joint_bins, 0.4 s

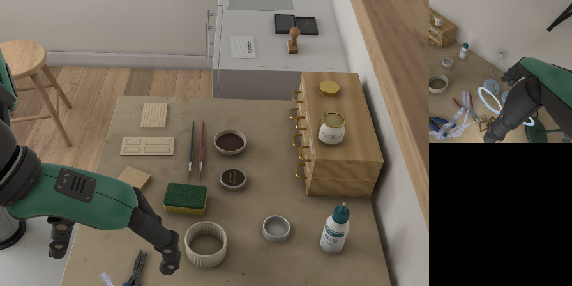R joints 63 46 80 34 -105 -48, 493 -557 357, 0 0 -100, 100 0 0, 119, tips 21 -14 152, 30 130 154, 6 130 155. Camera 640 -874 869, -3 71 -70, 100 5 0

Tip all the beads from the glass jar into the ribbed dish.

122 122 129 135 133 147 200 128 147 131 128 114 131 128 118 128
